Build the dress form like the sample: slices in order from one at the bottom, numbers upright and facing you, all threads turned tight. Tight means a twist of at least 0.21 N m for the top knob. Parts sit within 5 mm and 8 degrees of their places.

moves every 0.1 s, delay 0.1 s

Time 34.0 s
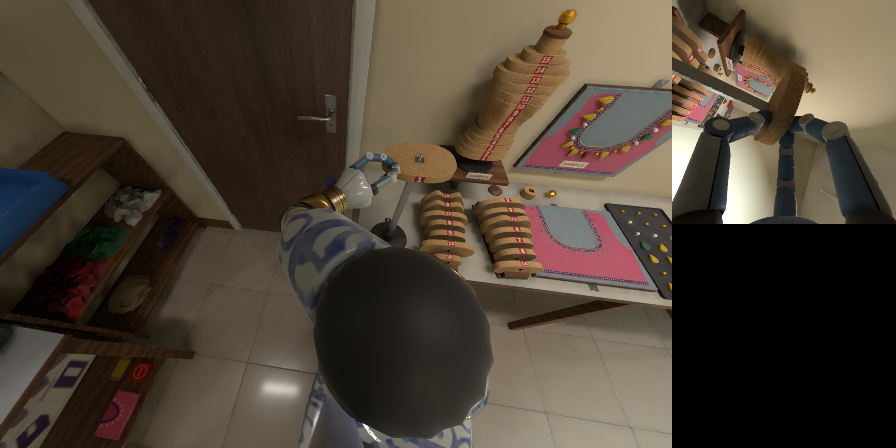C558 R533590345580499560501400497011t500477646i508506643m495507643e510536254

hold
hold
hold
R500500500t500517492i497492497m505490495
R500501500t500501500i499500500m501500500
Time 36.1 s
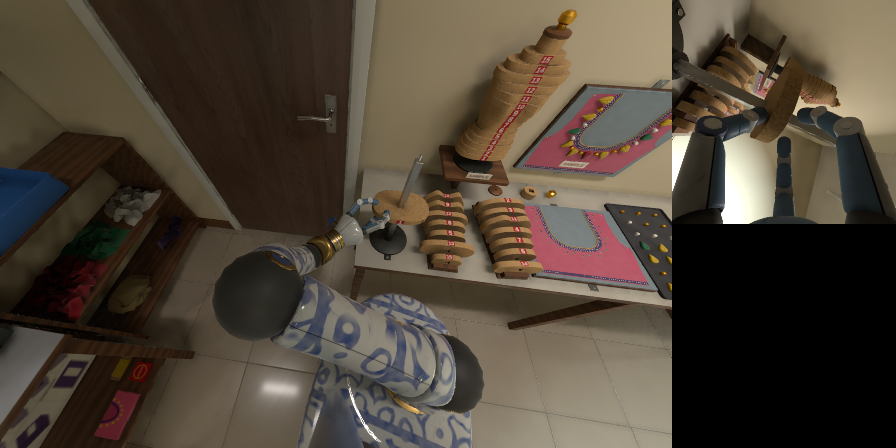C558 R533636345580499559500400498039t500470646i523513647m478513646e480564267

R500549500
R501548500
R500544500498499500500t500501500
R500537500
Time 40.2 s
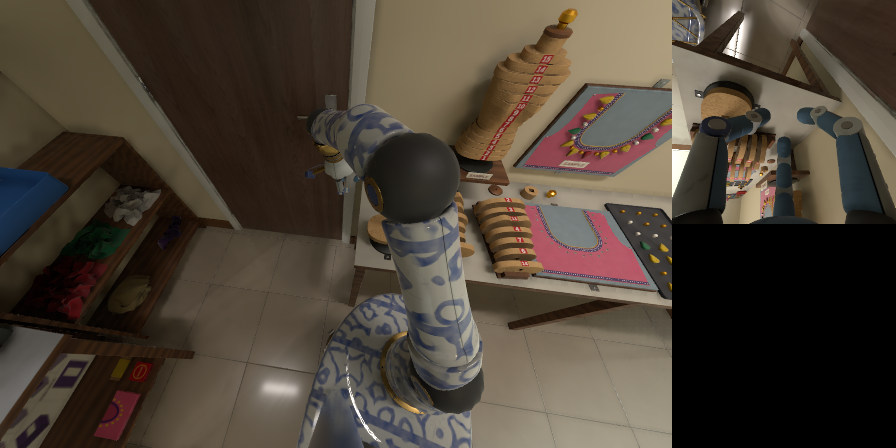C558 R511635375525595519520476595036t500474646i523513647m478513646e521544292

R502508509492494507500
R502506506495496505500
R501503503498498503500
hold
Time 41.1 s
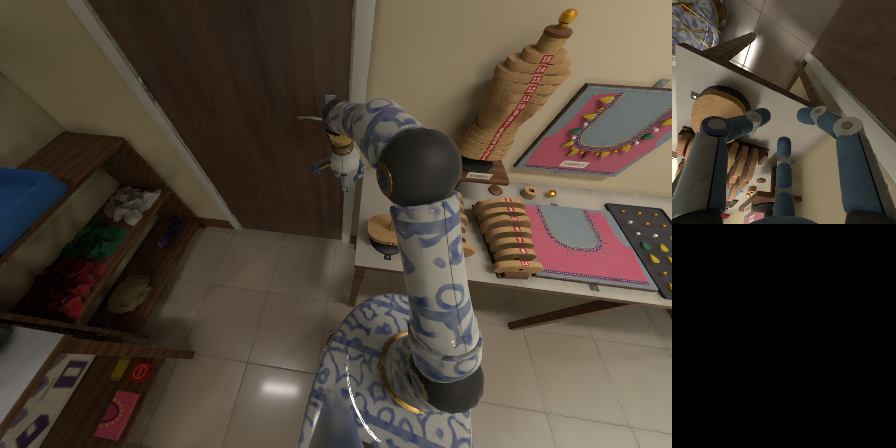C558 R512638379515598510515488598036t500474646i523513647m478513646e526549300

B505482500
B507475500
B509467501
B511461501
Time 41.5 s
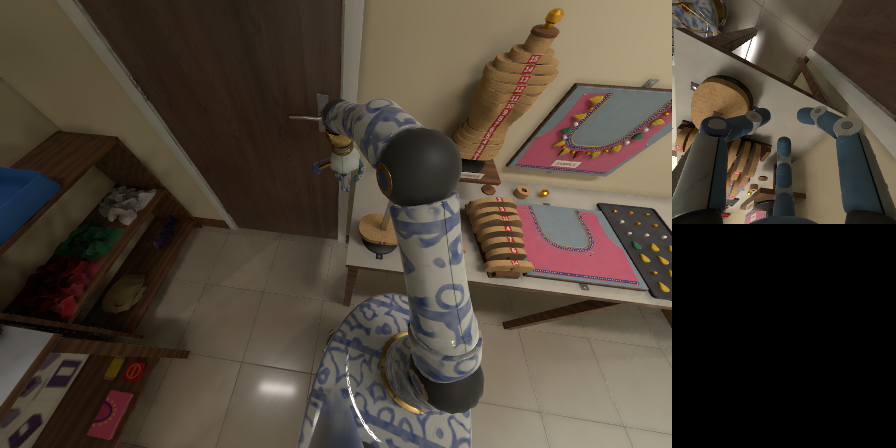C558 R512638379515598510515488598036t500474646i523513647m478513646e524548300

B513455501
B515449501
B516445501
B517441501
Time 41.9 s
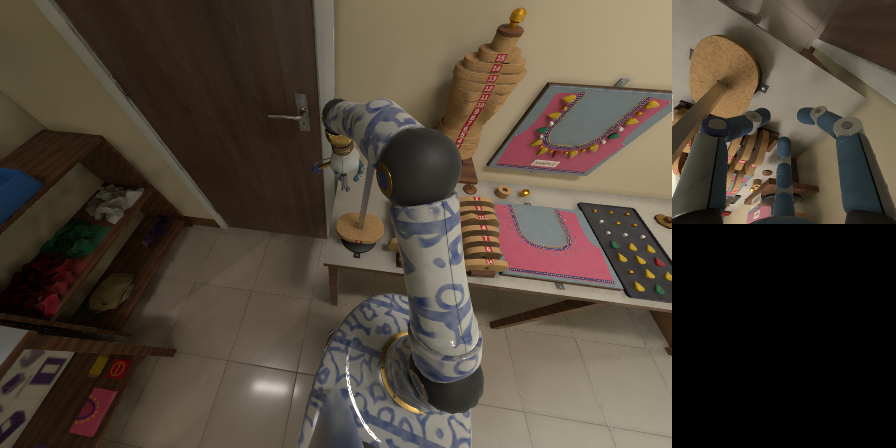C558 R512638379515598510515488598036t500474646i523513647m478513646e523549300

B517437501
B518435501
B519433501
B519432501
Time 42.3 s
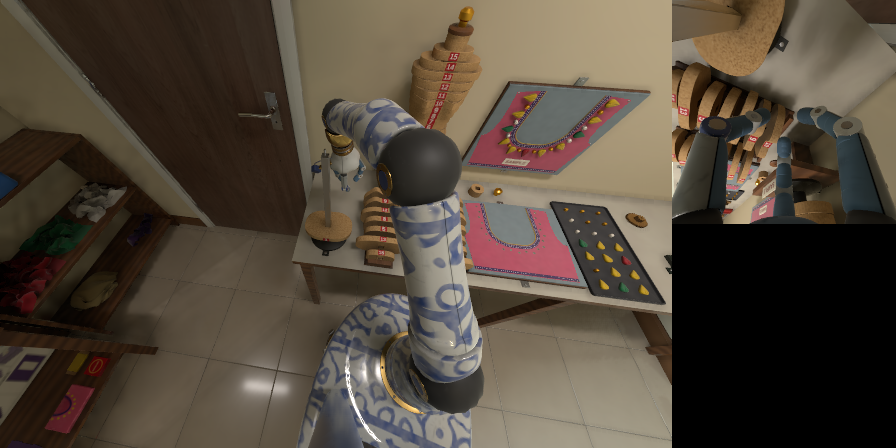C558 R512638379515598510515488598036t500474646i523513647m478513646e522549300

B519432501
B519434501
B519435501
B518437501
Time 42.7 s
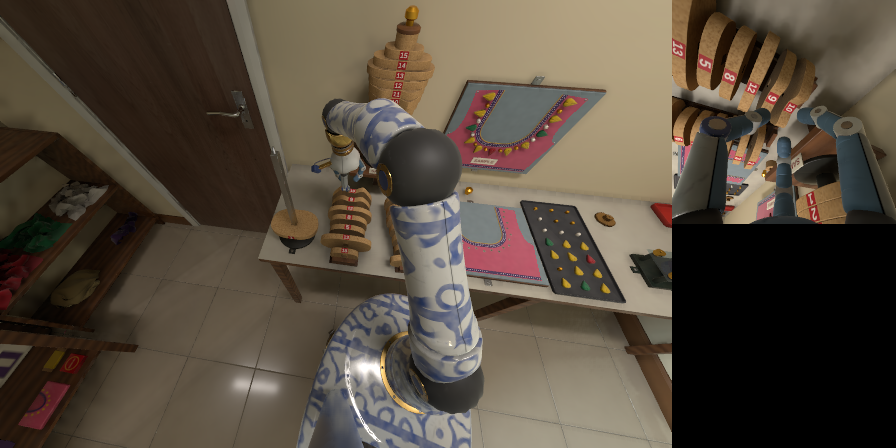C558 R512638379515598510515488598036t500474646i523513647m478513646e526549300

B517441501
B515445501
B514450500
B513455500
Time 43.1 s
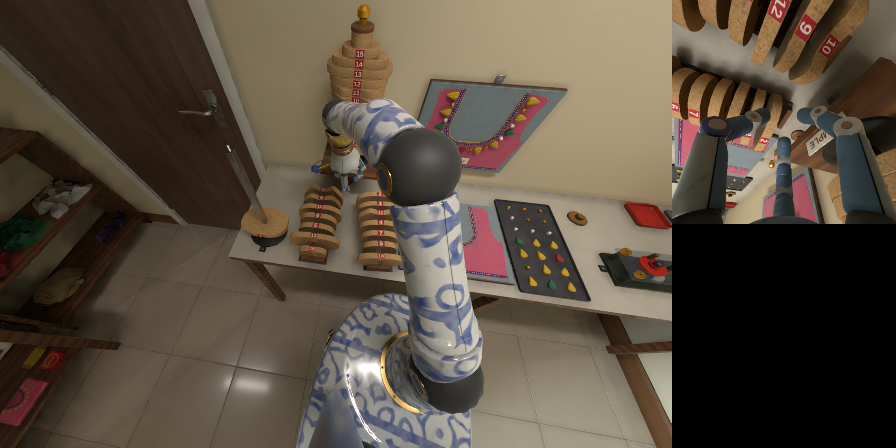C558 R511638379515598510515488598036t500474646i523513647m478513646e526549300

B511461501
B509467501
B507475500
B505482500
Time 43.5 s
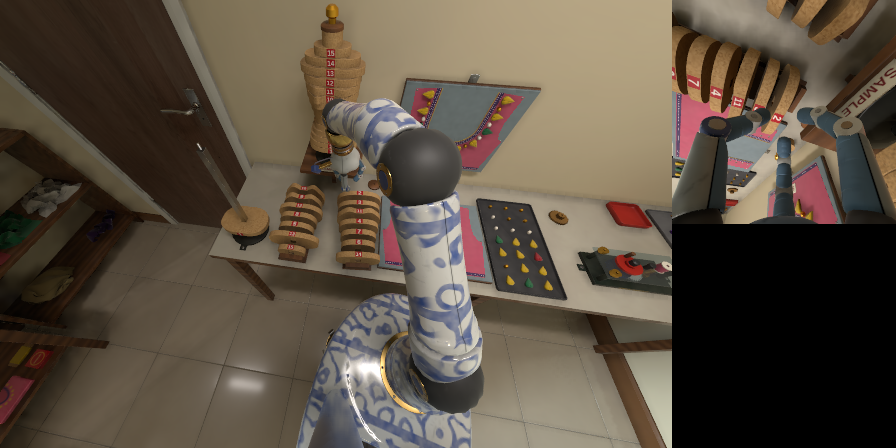C558 R511638379514598510515488598036t500474646i523513647m478513646e524549300

B503489500
hold
hold
R501504502498499502500
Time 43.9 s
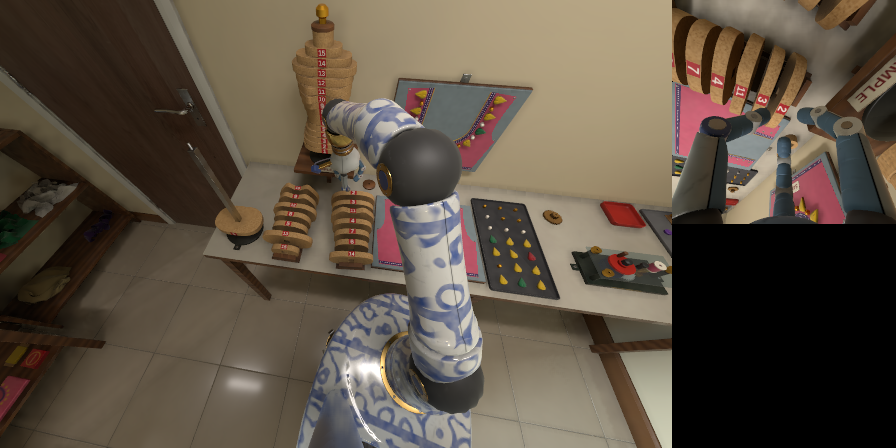C558 R511638379515598510515488598036t500474646i523513647m478513646e526549300

R506509505496497504500
R510517508494495507500
R511524507494494509500
R512523506495495508500
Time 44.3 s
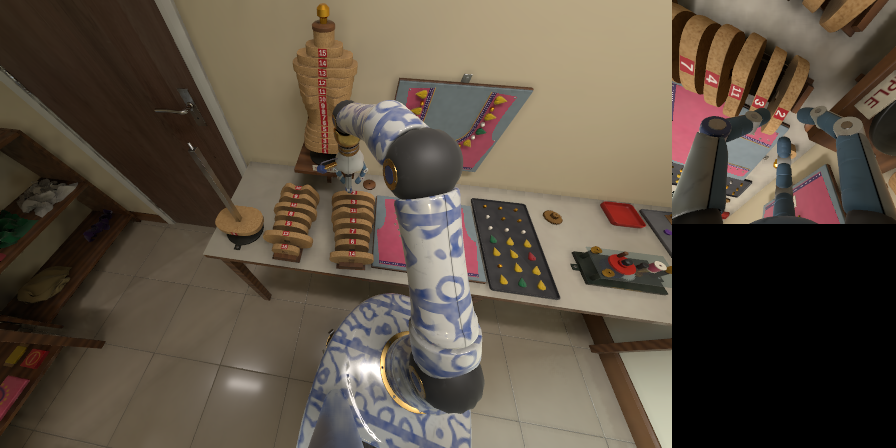C558 R514643381507600504510496599036t500474646i523513647m478513646e529551304

R510517503497497505500
R505510501
hold
hold
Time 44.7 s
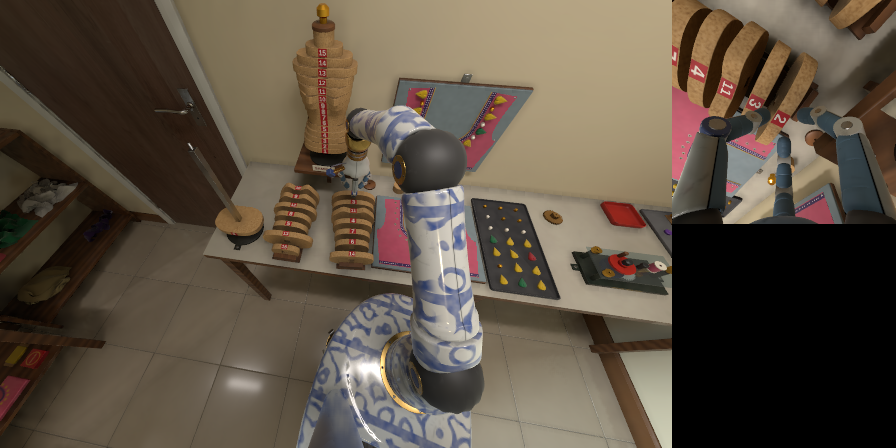C558 R517650382500600500506500600036t500474646i523513647m478513646e534555309

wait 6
R501501500
R501503501
R501504501
R501505501
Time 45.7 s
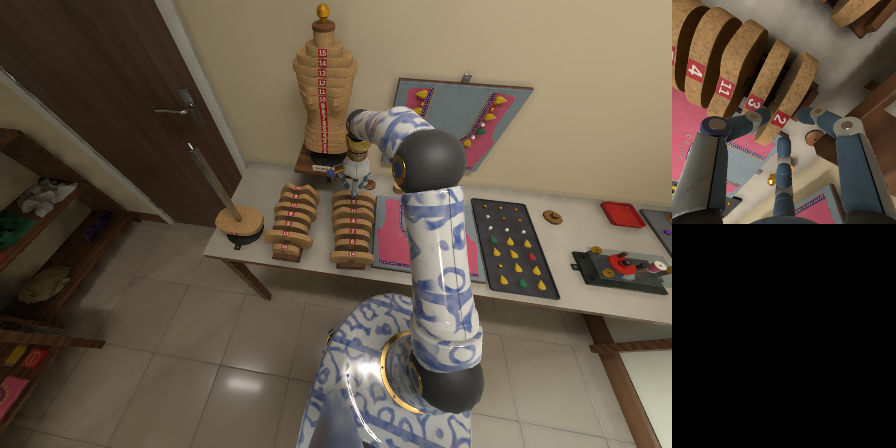C558 R517651383500600500506500600036t500474646i523513647m478513646e534556310

R501505501
R500505501
R500505501
R500505501
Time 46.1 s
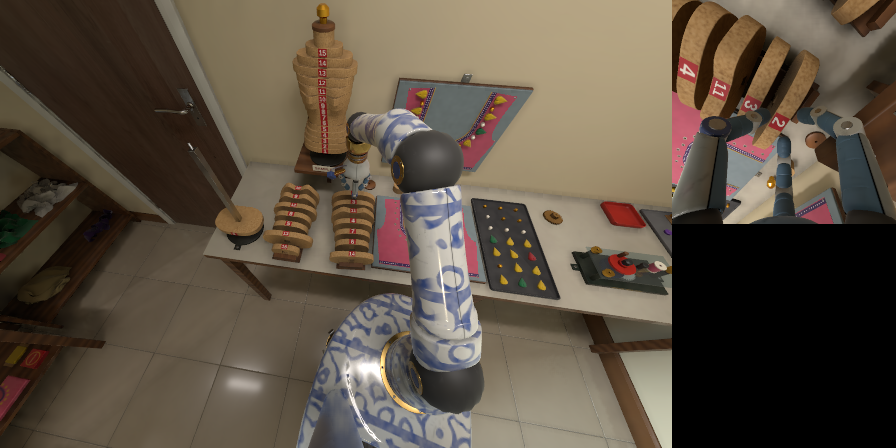C558 R517653383500600500506500600036t500474646i523513647m478513646e534557311

R500504501
R500505500
R500504500
hold
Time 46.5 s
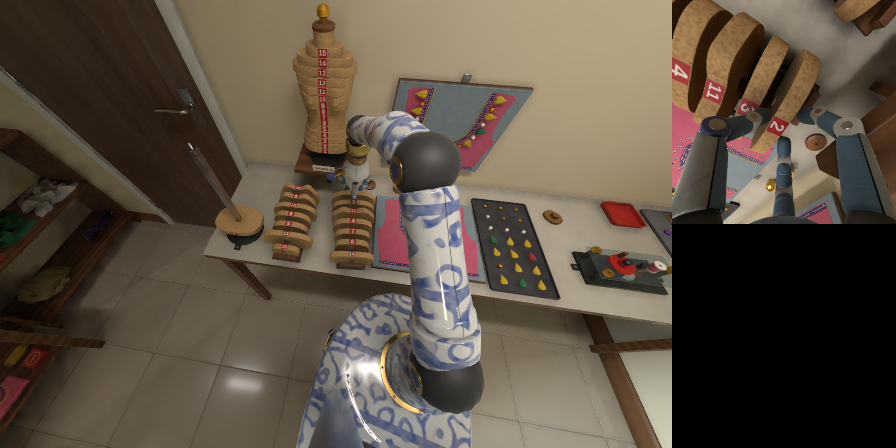C558 R518655383500600500506500600036t500474646i523513647m478513646e533558311

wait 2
R500501500t500505500i495498500m504498500
hold
R500501500t500505500i495497500
R501501499t500501500i495497500m504498500
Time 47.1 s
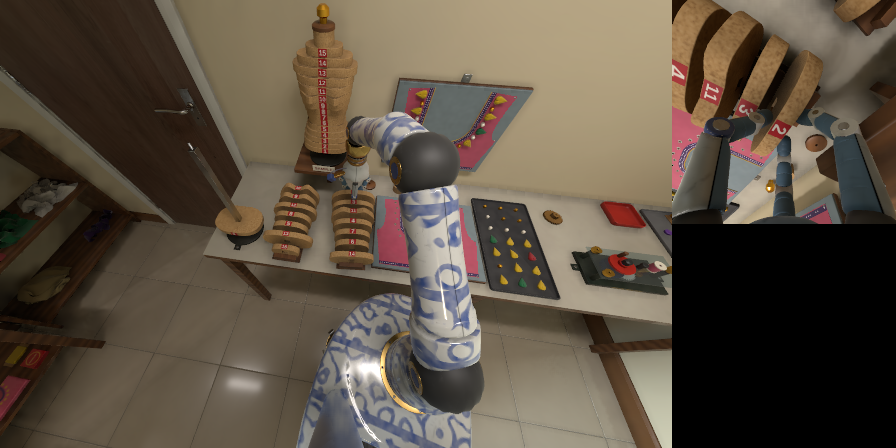C558 R517656383500600500506500600029t500477647i519512647m480512646e533558312

Rt500499500i495496500m504497500
R500500500t500505498i494496497m504497498
Rt500516493i484490490m514491491
Rt500526487i476485482m523485483
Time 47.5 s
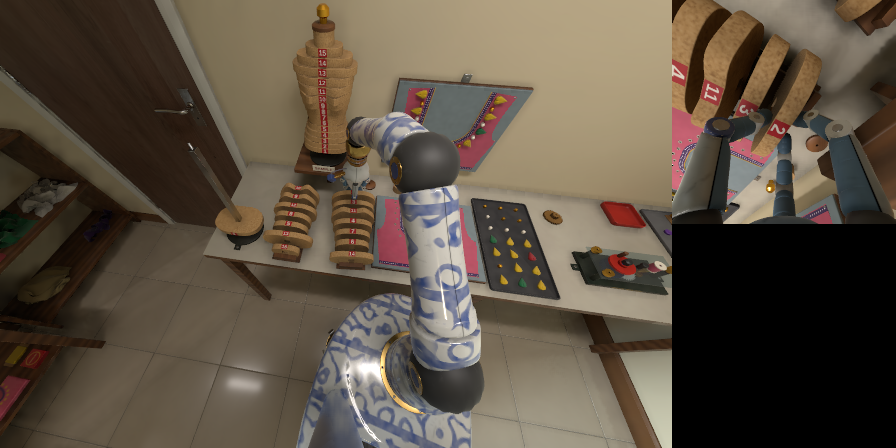C558 R518656383500600500506500600023t500477647i514509646m484510646e533558312

Rt500527485i476483481m524484482
Rt500528485i484483487m516484488
R500500501500500501500i488483489m512484490
Rt500526486i489482489m511483490
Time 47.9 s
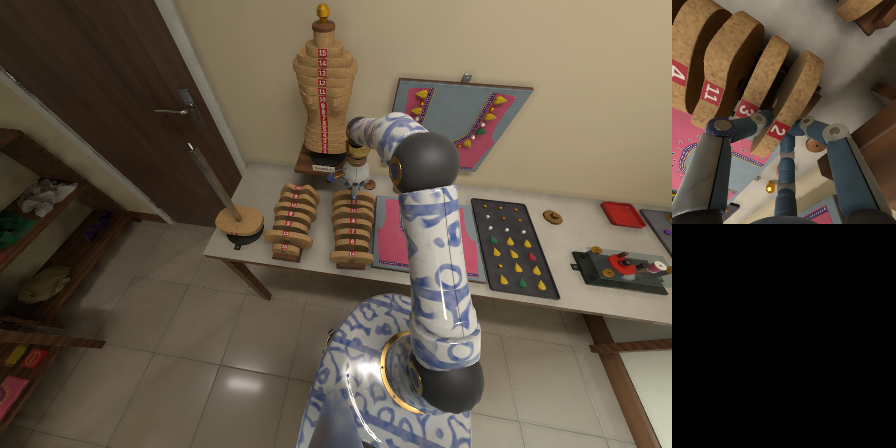C558 R518656383500600500506500600012t500479646i505509642m493509641e533558312

Ri489481488
hold
R500498500t500527485i490481488m510482490
R500491499
R500483498i491480489m509482491
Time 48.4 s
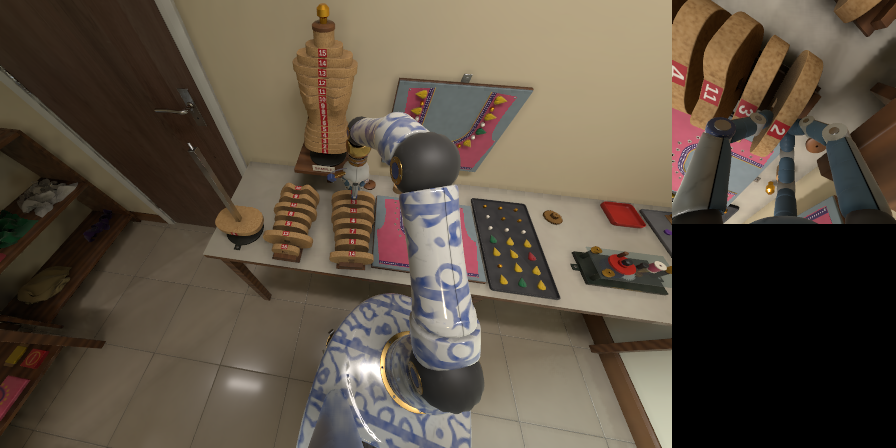C558 R517656383499600500506500600012t500479646i505508642m494508642e534558312

R499479498
R496479498502500499500t500528484i492480489m507481491
R488475499505500498500
R481469499508500498500i493479490m506481491
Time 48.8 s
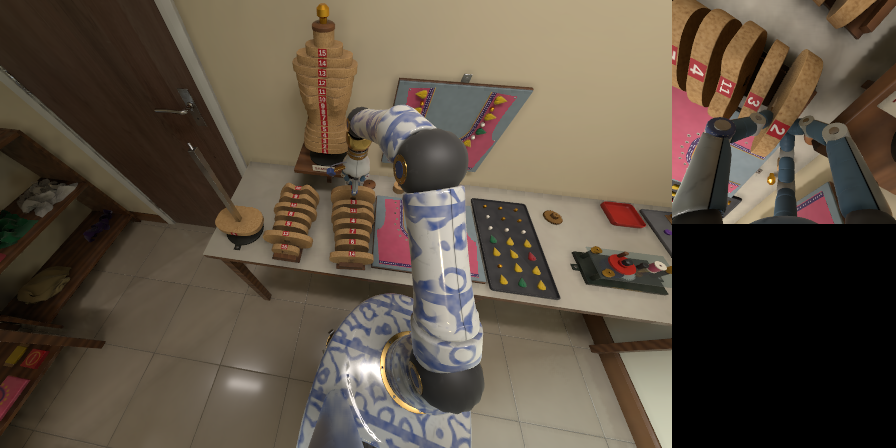C558 R517648383500600501506499600012t500478646i506508642m494508642e534555308

R474463499511499498500
R469460498513499498500i494479491m505481492
R466459496514500497500
R465459494514500497500t500529483i496479491m504481492
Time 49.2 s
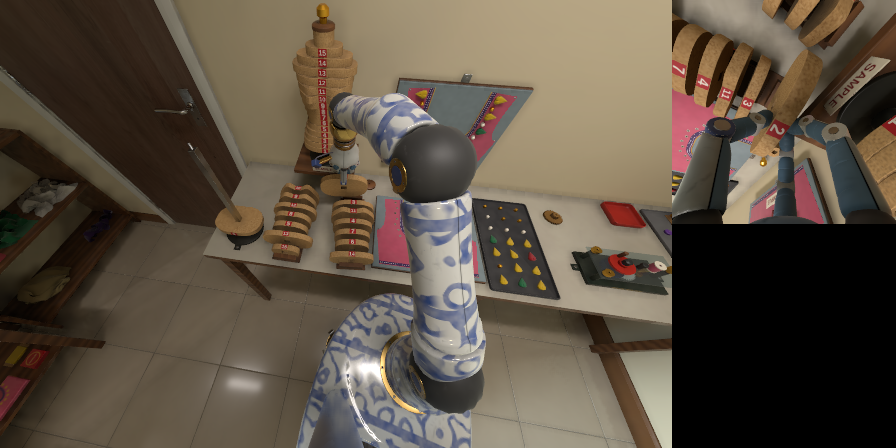C558 R504631383504598520505480598012t500478646i506508643m493508642e527545295

R465461492513500498500
R464463490513500498500i497479491m503480492
R464464487514500498500
R463465485514500499500
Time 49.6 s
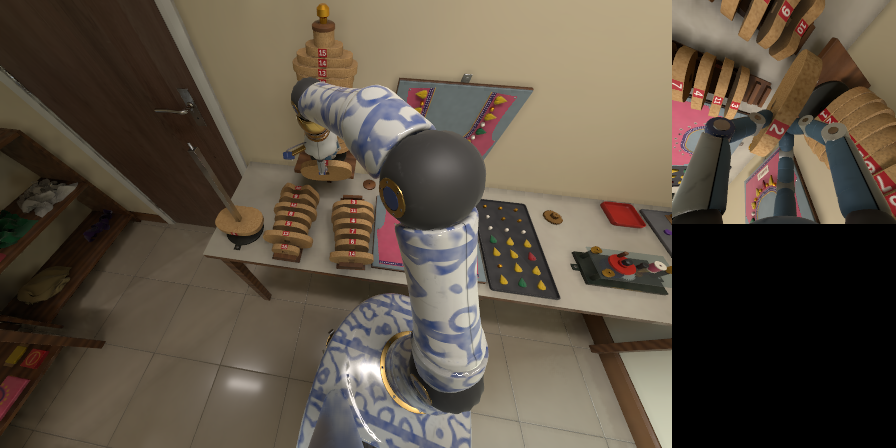C558 R491616380507593537504463593012t500478646i506507643m493507642e523540287

R463466483514500499500
R462468482514501499500
R462469480514501499500
R462470479514501499500t500531482i497479492m502481493
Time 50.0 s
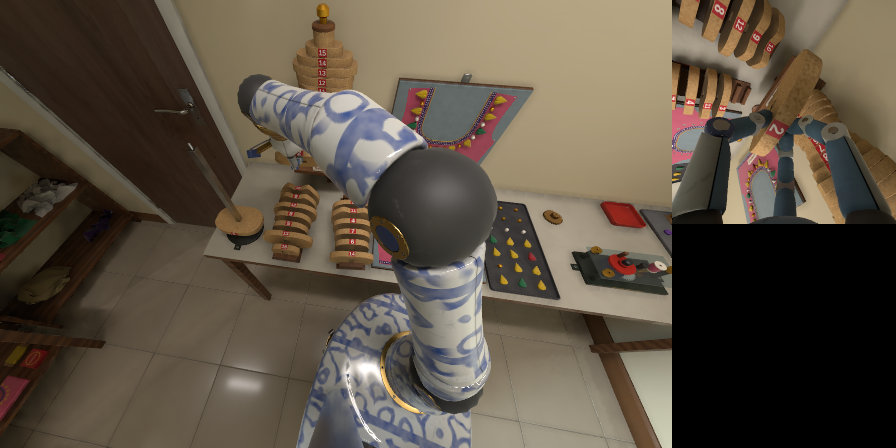C558 R474601373509583556504444583012t500477646i506507643m493507642e519537276

R461472479515501499500
R459474480516501499500
R458476481517501499500
R458478482518501499500
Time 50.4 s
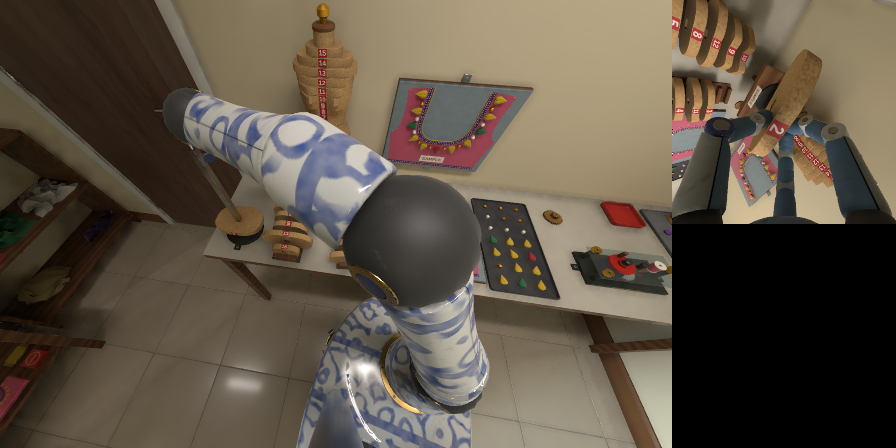C558 R457588365511568573504427568012t500477646i506507643m493507642e513537269

R459481484518500499500
R460484486518500499500
R461487488519500499500
R462491489519501499500
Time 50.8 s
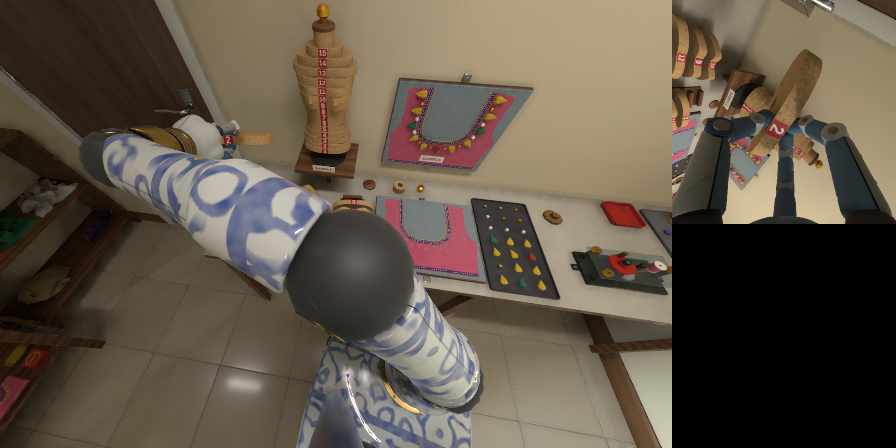C558 R439578358513546588504411546012t500477646i506507643m493507642e502542264

R463496489518501499500
R464500489518500498500t500531481i498480492
R466505488518500498500
R470508487517500498500
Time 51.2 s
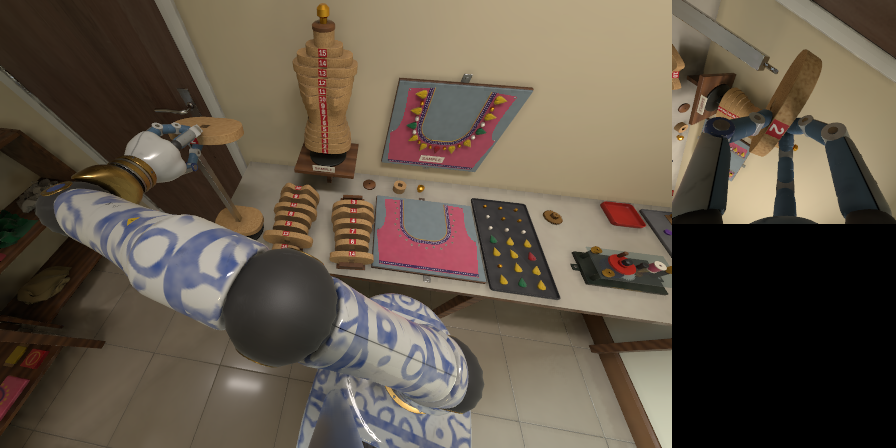C558 R423575354515521597503402520012t500477646i506507643m493507642e488553261

R478508489513500498500
R486506493508500499500
R494504497504500500500
hold
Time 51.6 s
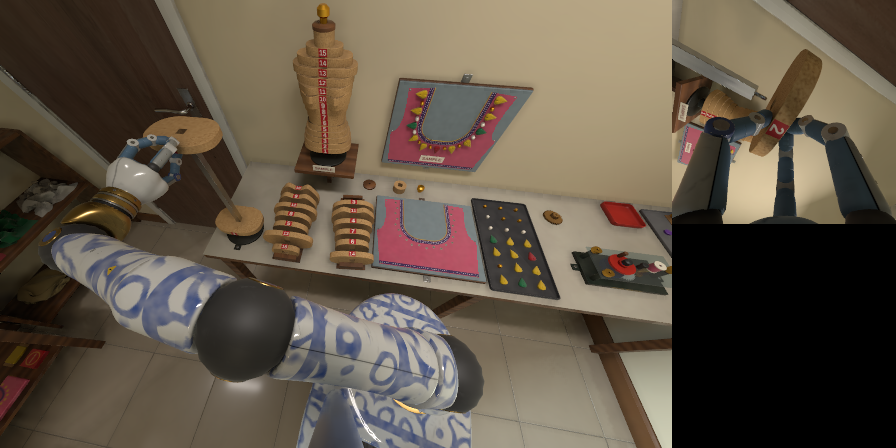C558 R413578349516502599501400502012t500477646i506507643m493507642e478564258

hold
hold
hold
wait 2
R501507501501500499500
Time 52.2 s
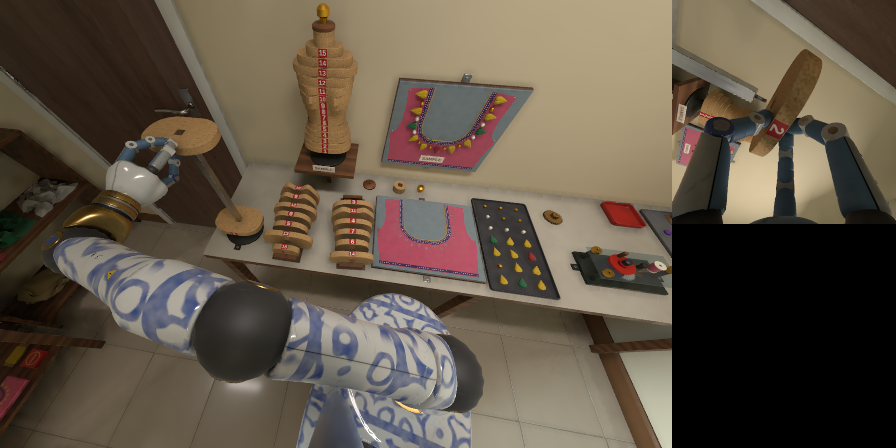C558 R412578349515500599501400500012t500477646i506507643m493507642e477564258

R502514502502500498500
R501516502502500499500
R501515500
R500514500
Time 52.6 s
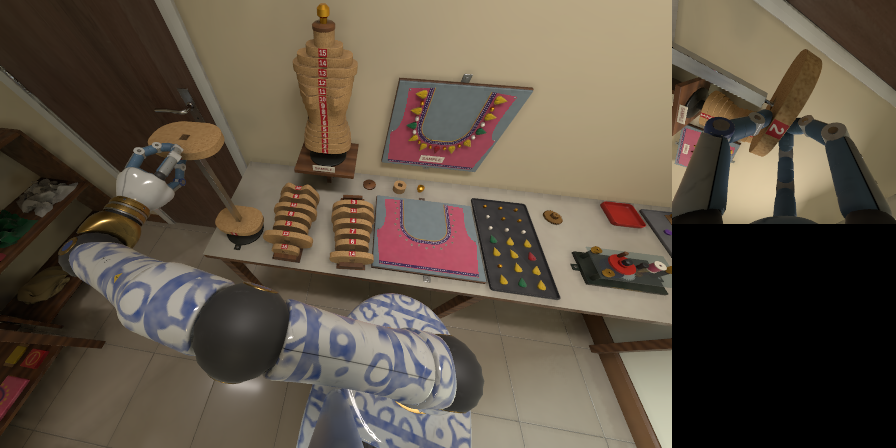C558 R413584350515498599499400498012t500477646i506507643m493507642e476566257

R500513500
R501513500
R501511500
R500506500
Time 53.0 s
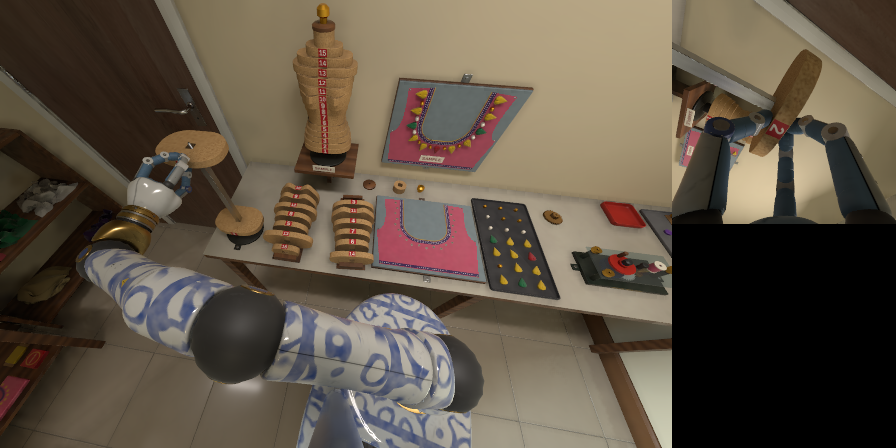C558 R413589350515498599499400498012t500477646i506507643m493507642e475568257

hold
hold
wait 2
R500500500t500517492i498490497m502492497
Rt500501500i499500500m501500500
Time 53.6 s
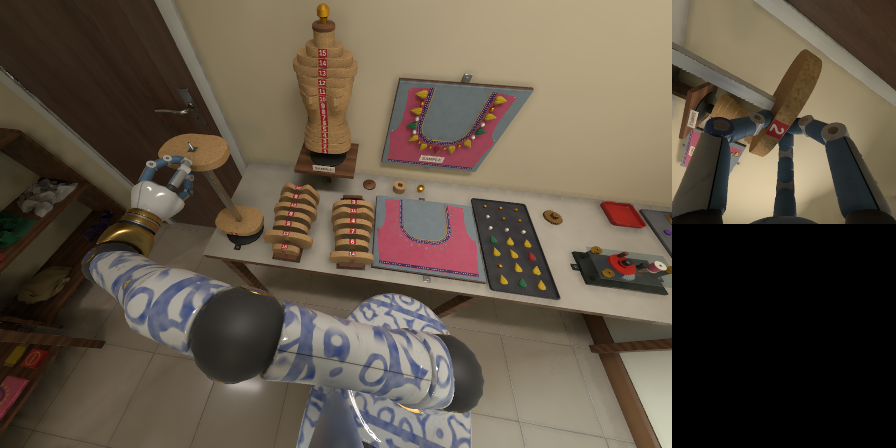C558 R413591350515498599499400498012t500477646i506507643m493507642e475568257

Rt500499500i501500500m499500500
R501500500t500499500i502501500m498501500
Rt500499500i502500500m498500500
R500501500t500498499i503501500m497501500
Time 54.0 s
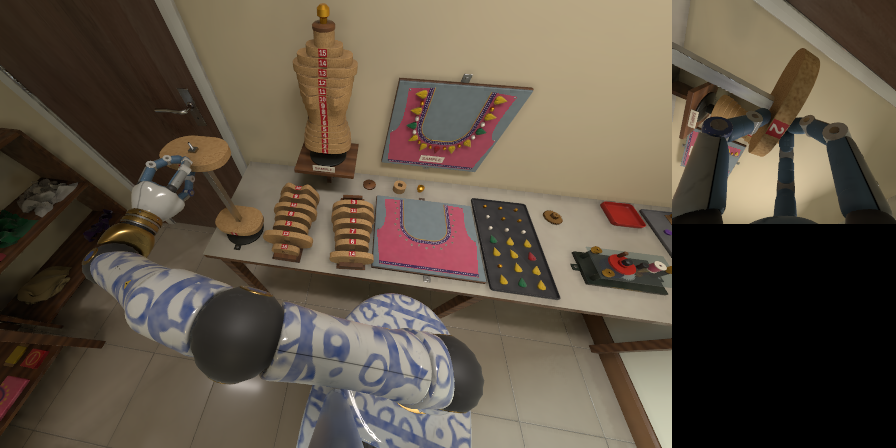C558 R413591349515498599499400498017t500474647i507509643m492509642e475568257

R500506500t500497499i504501500m496501500
R500512500t500497499
R500521500i502501500m498501500
R501530500t500501500
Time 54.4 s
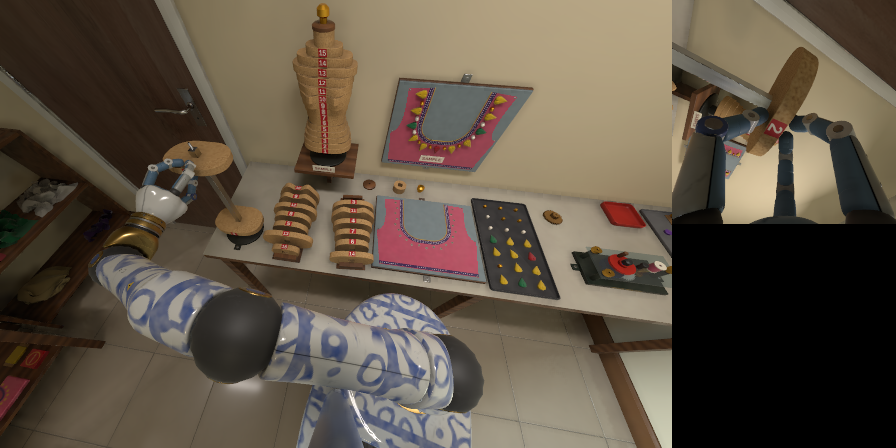C558 R412595349515498599499400498023t500471646i511510643m488510642e474570257

R501540500t500501500
R500546500499500500500
R500549500
R501549500
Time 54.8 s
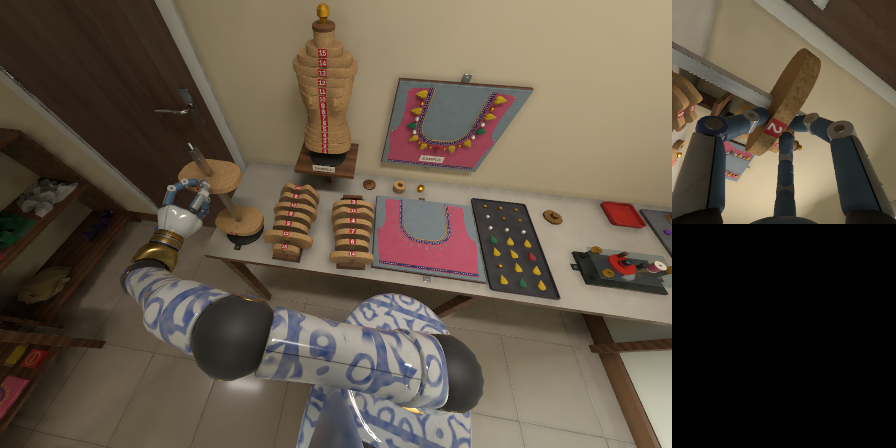C558 R412613350515498599499400498024t500471646i511510643m488510642e470577258

R501549500
R500549500499500501500
R500549500
R501548500499500500500
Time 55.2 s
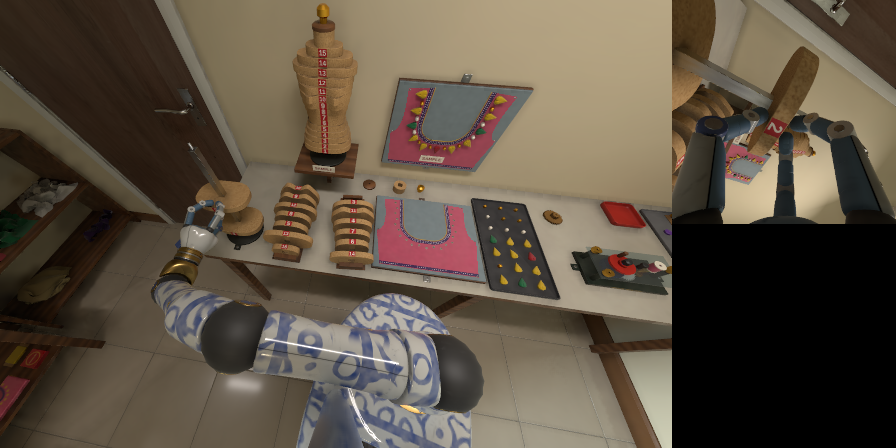C558 R413635349516499599500400499024t500471646i511510643m488510642e466590259

R501543500
R500537500
R500527500i502501500m498501500
R500517500
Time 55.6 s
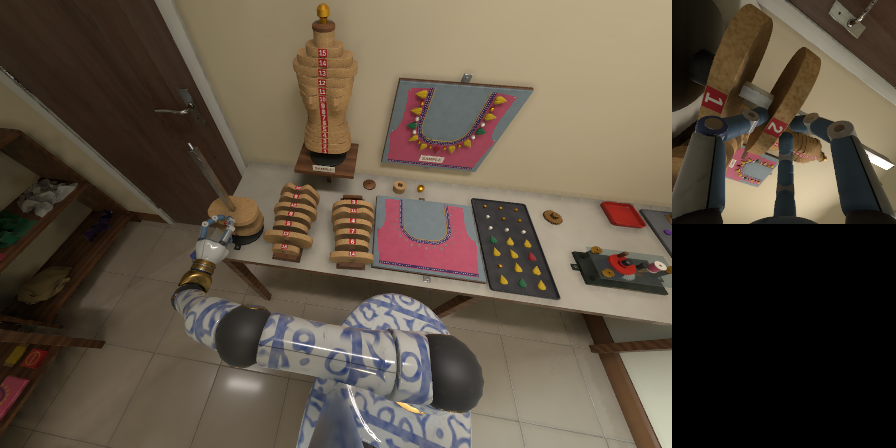C558 R413653349516499599499400500024t500471646i511510643m488510642e463605261

R501508500
hold
hold
Rt500501500
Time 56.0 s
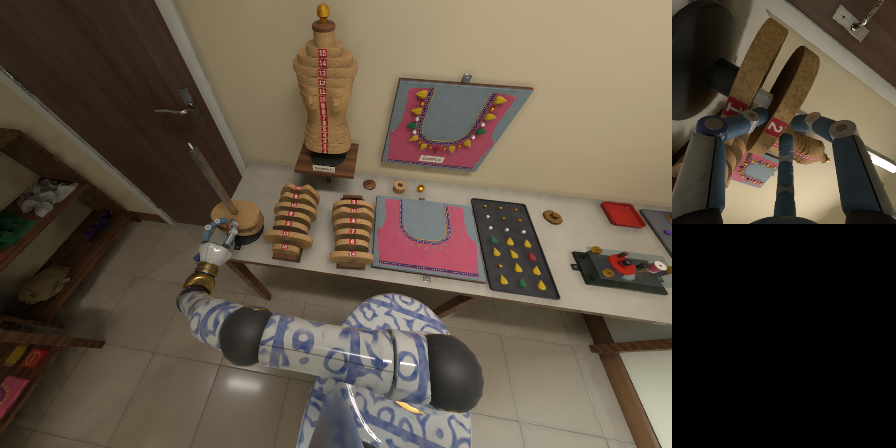C558 R413656350516500599499400500026t500471646i513511643m486511643e463609261

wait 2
R499500493
R498501485
R497502481
R498502482499500500500
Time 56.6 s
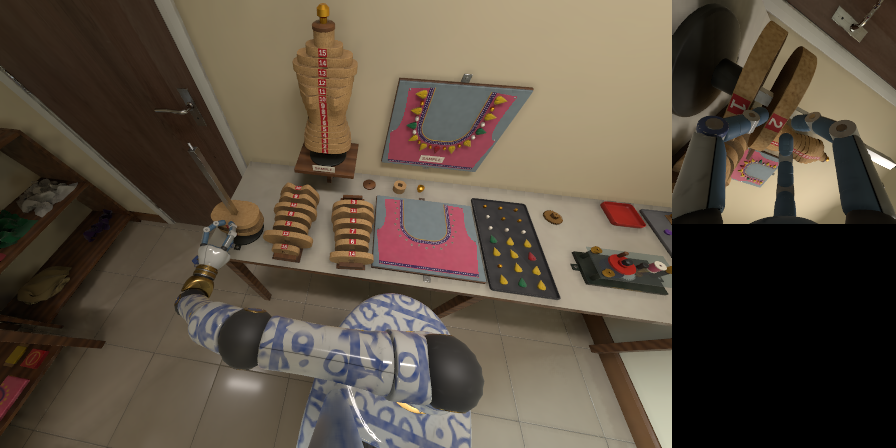C558 R412656346516500599500400500026t500471646i513511643m486511643e463608259

R500499488497501500500i502501501m498500501
R503494494494502500500t500501500i506502502m495501503
R507489498490504500500t500502500i508502502m494502503
R511485499486505500500i507501502m494502503
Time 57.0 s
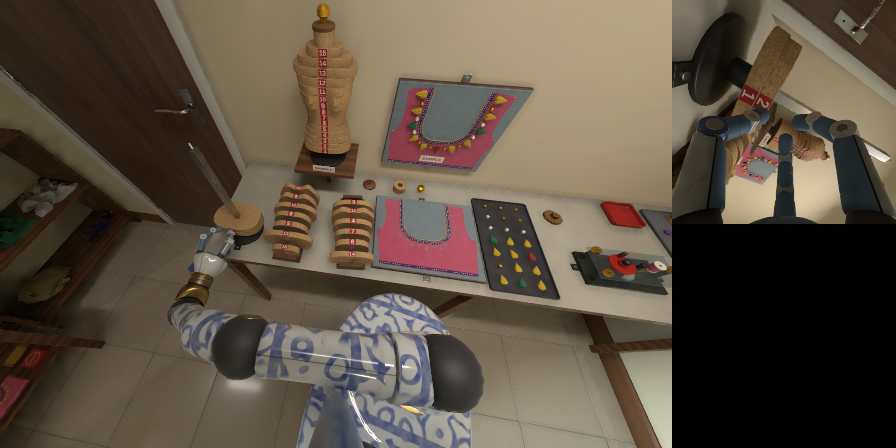C558 R412656341517504599499400504028t500472646i514512644m484511643e463605257

R515482500483505500500i505501502
R518482500482505499500m497501501
R521481501482505499500
R523481503482504500500i501500500
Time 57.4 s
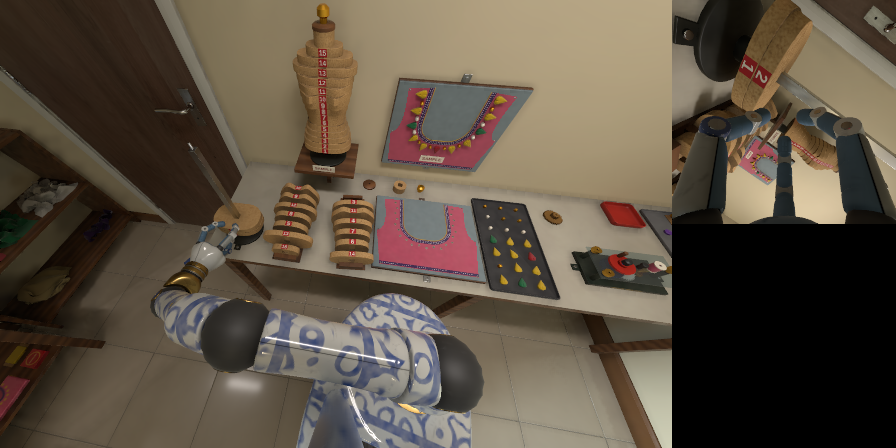C558 R418650340523527593500404528035t500474646i522513646m479513646e467586260

R528480505482504501500
R533481507481503501500
R539481509481502501500
R544481511482501501500
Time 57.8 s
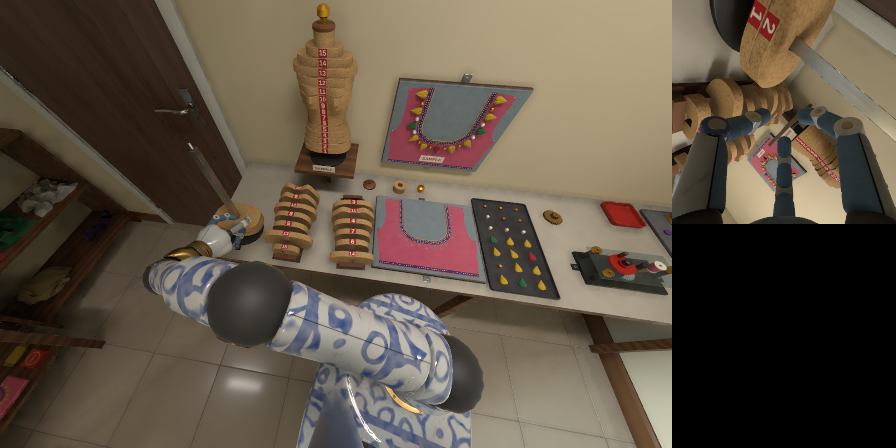C558 R433641342527554580502417556036t500474646i522513646m478513646e482561268

R548483513482500502500
R550486514483499502500
R551488515484499502500
R551490516484499503500
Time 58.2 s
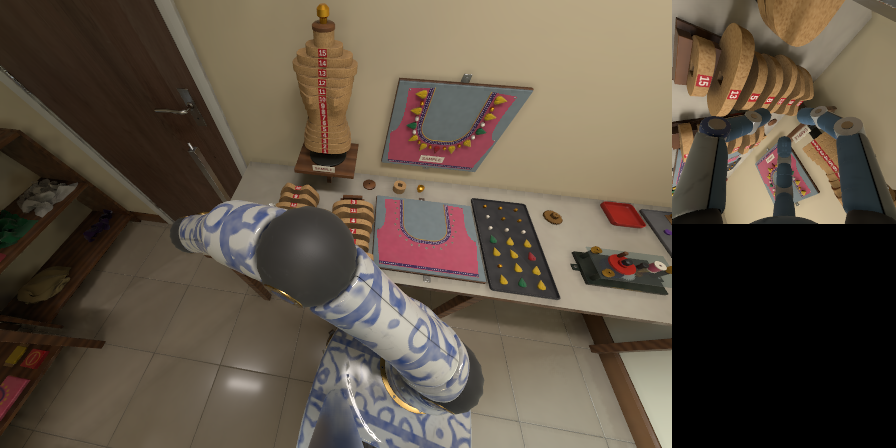C558 R451636346525571566503432573036t500474646i522513646m478513646e496548273

R551494517484499504500
R551497518484499504500
R551500520484499504500
R550504520484499504500
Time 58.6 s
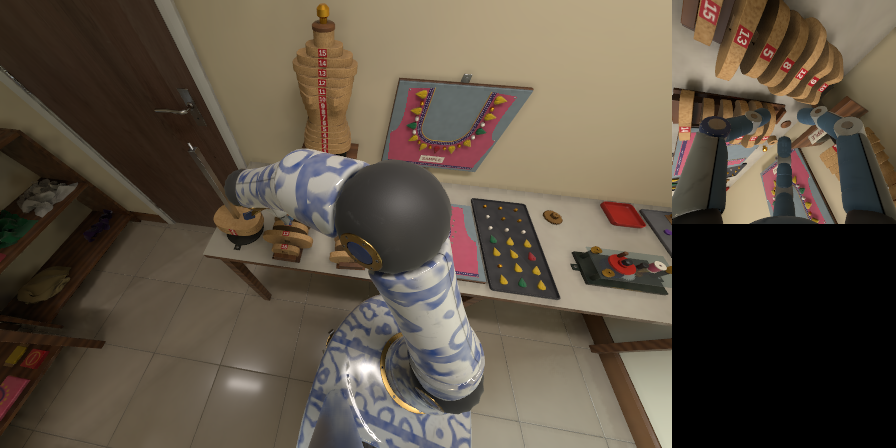C558 R473633353519586548505451587036t500474646i522513646m478513646e515539277

R549508522484499505500
R548512523484499505500
R547515523484499505500
R546518523485500505500
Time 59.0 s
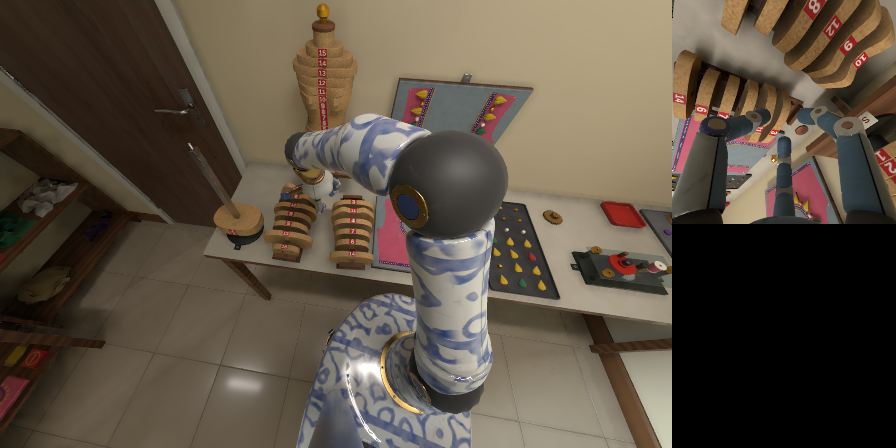C558 R494637362511596526506474596036t500474646i522513646m478513646e527539286

R542519522487499505500
R537519520488499505500
R529515515491499504500
R519510510495500503500
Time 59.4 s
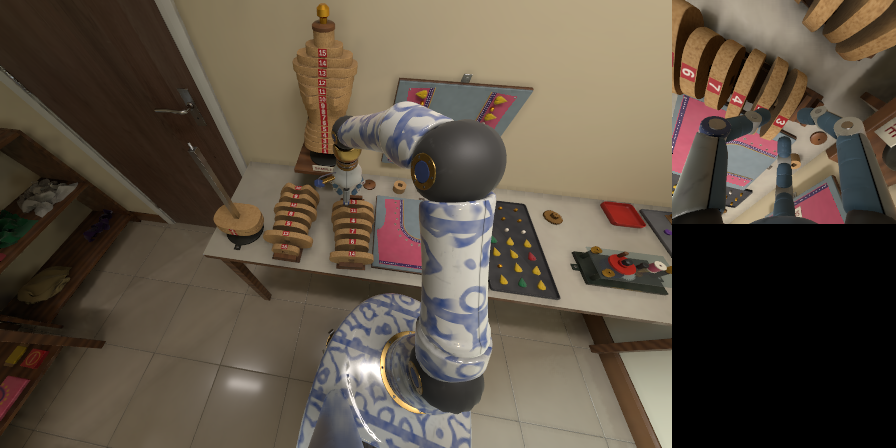C558 R512645371503600505506495600036t500474646i522513646m478513646e536546300

R509504504498500501500
hold
hold
R499500500
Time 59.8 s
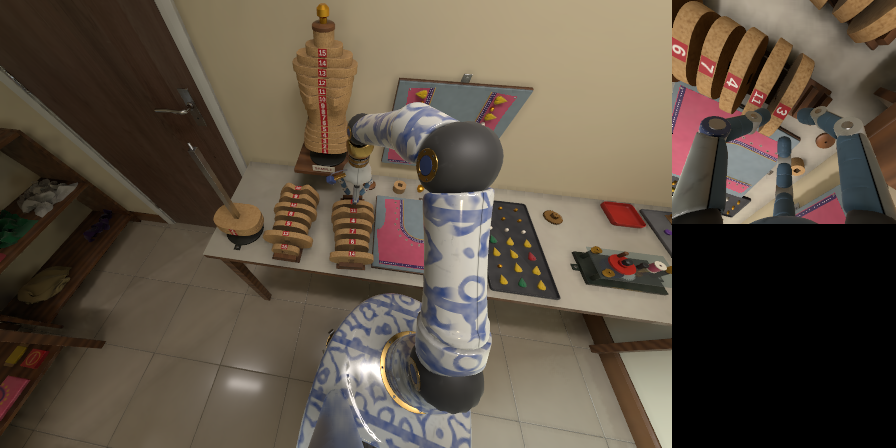C558 R517648373500600500506500600036t500474646i522513646m478513646e539549304

hold
hold
hold
R500501500
R500503501
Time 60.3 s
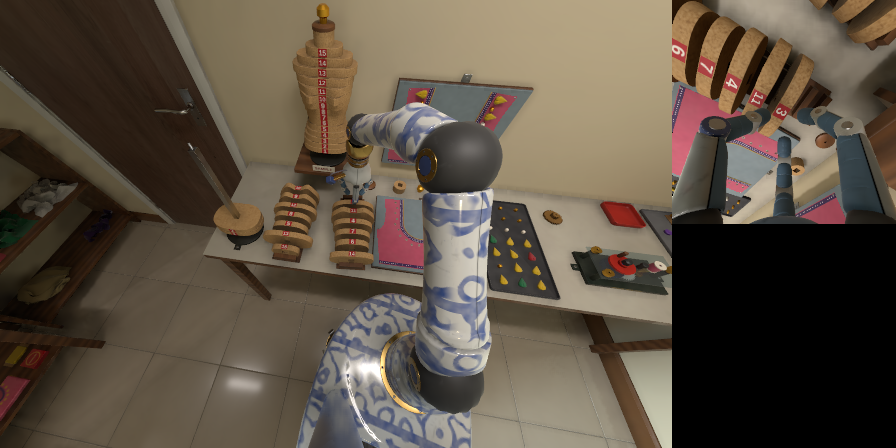C558 R517648373500600500506500600036t500474646i522513646m478513646e539549304

R500504501
R499505501500501500500
R499506500
R499506501
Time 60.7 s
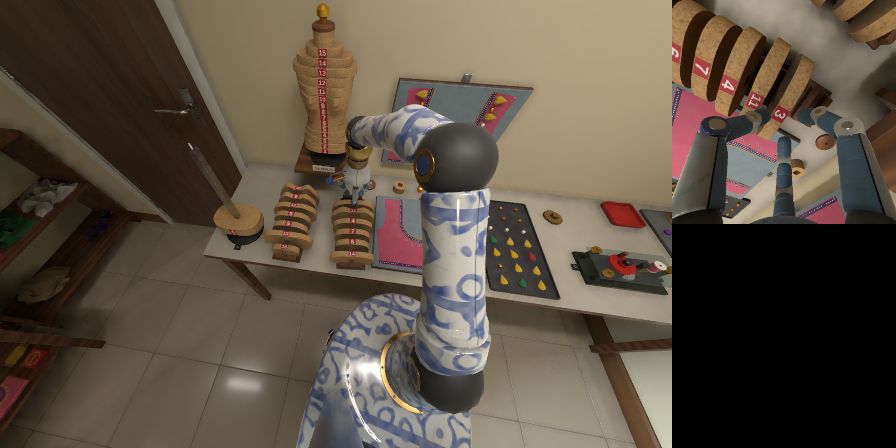C558 R517650374500600500507500600036t500474646i522513646m478513646e539550305

R500505501
R501505501
R501505500
R500505500
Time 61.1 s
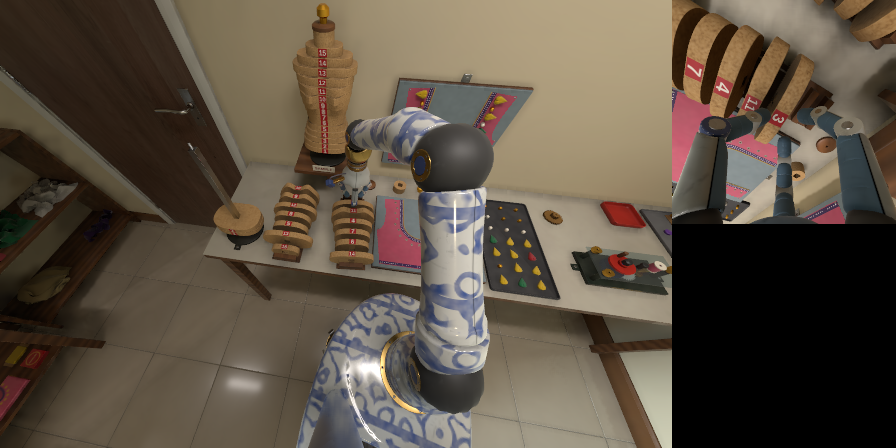C558 R517653374500600500507500600036t500474646i522513646m478513646e539551306

R500505501
R500505501
R500505501
R500505500
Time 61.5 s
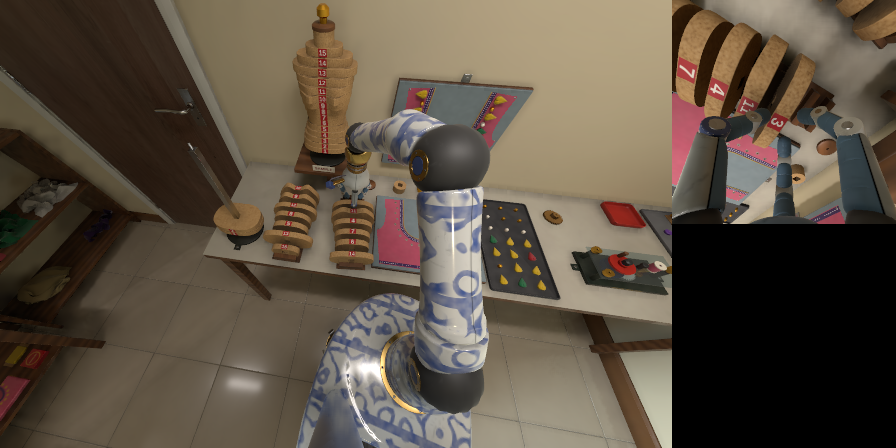C558 R517655374500600500507500600036t500474646i522513646m478513646e538552307

R500505500
R500505501
R500504501
hold
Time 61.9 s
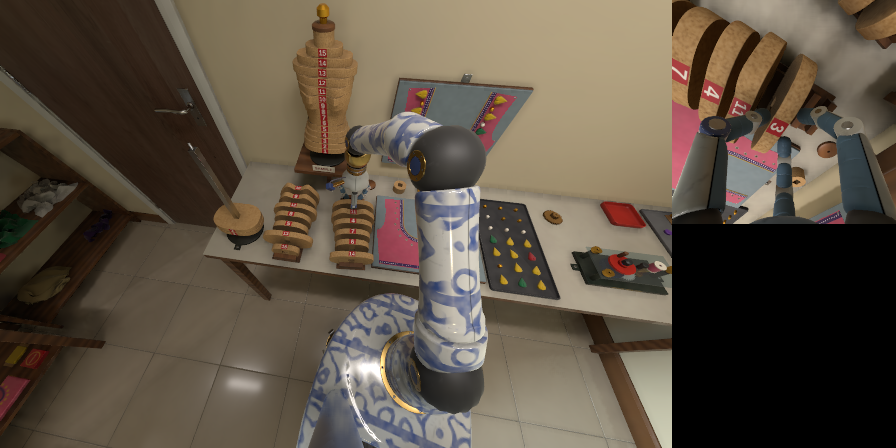C558 R517657375500600500507500600036t500474646i522513646m478513646e538553308

hold
Rt500500501
hold
R501501500t500504500i496498500m504497500
Rt500506500
R500502500t500506500i496498500
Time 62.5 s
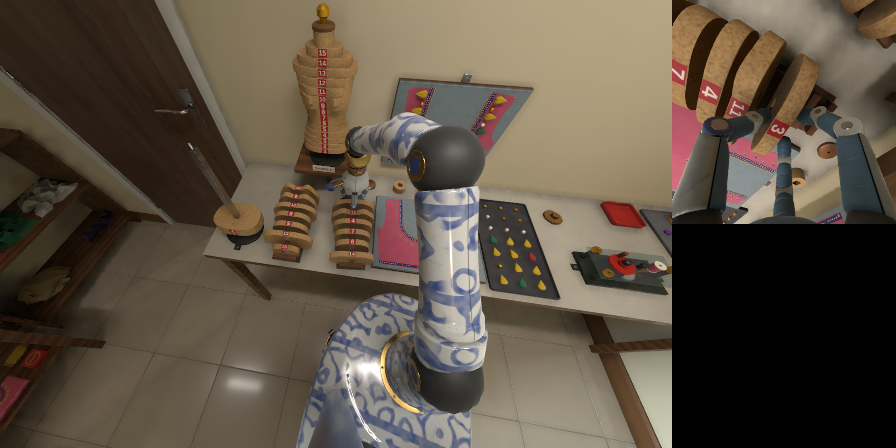C558 R517658375500600500507500600033t500476647i521512647m479512646e538553308

Rt500501500i496497500m504497500
Ri500499500m504497500
Ri501500500m504497500
Rm505497500
